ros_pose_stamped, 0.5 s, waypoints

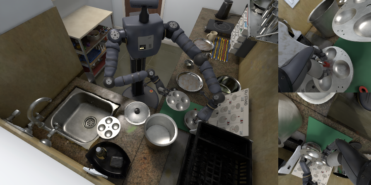R 495 85 164, 81 59 1, -1 4 -100, 0, tips 15 42 123, 21 53 125, 4 55 123, -12 55 120, -28 52 109. L 703 236 88, 0 0 -100, -47 88 0, 35, tips 15 -22 124, 24 -71 125, 6 -72 125, -10 -40 66, -21 -39 60. Base. Camera 1012 -303 1028, -56 16 -81, 26 96 1
right_pose: {position: {x: 0.4953, y: 0.0848, z: 0.1636}, orientation: {x: -0.620, y: 0.331, z: -0.311, w: 0.640}}
right_gripper: {position: 0.0000}
right_thumb: {thumb_x: 0.0149, thumb_y: 0.0423, thumb_z: 0.1235}
right_index: {index_x: 0.0205, index_y: 0.0529, index_z: 0.1254}
right_middle: {middle_x: 0.0044, middle_y: 0.0547, middle_z: 0.1228}
right_ring: {ring_x: -0.0120, ring_y: 0.0554, ring_z: 0.1204}
right_little: {little_x: -0.0280, little_y: 0.0518, little_z: 0.1086}
left_pose: {position: {x: 0.7034, y: 0.2357, z: 0.0883}, orientation: {x: -0.240, y: 0.971, z: 0.001, w: 0.000}}
left_gripper: {position: 0.0347}
left_thumb: {thumb_x: 0.0146, thumb_y: -0.0218, thumb_z: 0.1242}
left_index: {index_x: 0.0236, index_y: -0.0711, index_z: 0.1253}
left_middle: {middle_x: 0.0062, middle_y: -0.0720, middle_z: 0.1252}
left_ring: {ring_x: -0.0104, ring_y: -0.0401, ring_z: 0.0662}
left_little: {little_x: -0.0214, little_y: -0.0385, little_z: 0.0597}
base: {forward: 0.0000, left: 0.0000, turn_left: 0.000}

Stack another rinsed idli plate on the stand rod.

right_pose: {position: {x: 0.4952, y: 0.0846, z: 0.1640}, orientation: {x: -0.619, y: 0.330, z: -0.311, w: 0.641}}
right_thumb: {thumb_x: 0.0209, thumb_y: 0.0803, thumb_z: 0.1004}
right_index: {index_x: 0.0191, index_y: 0.0259, index_z: 0.1105}
right_middle: {middle_x: 0.0042, middle_y: 0.0488, middle_z: 0.1199}
right_ring: {ring_x: -0.0115, ring_y: 0.0527, ring_z: 0.1195}
right_little: {little_x: -0.0275, little_y: 0.0520, little_z: 0.1086}
left_pose: {position: {x: 0.7035, y: 0.2364, z: 0.1216}, orientation: {x: -0.240, y: 0.971, z: 0.001, w: 0.000}}
left_gripper: {position: 0.0343}
left_thumb: {thumb_x: 0.0146, thumb_y: -0.0221, thumb_z: 0.1242}
left_index: {index_x: 0.0236, index_y: -0.0712, index_z: 0.1253}
left_middle: {middle_x: 0.0065, middle_y: -0.0717, middle_z: 0.1253}
left_ring: {ring_x: -0.0105, ring_y: -0.0403, ring_z: 0.0663}
left_little: {little_x: -0.0211, little_y: -0.0384, little_z: 0.0596}
base: {forward: -0.0001, left: 0.0000, turn_left: 0.000}
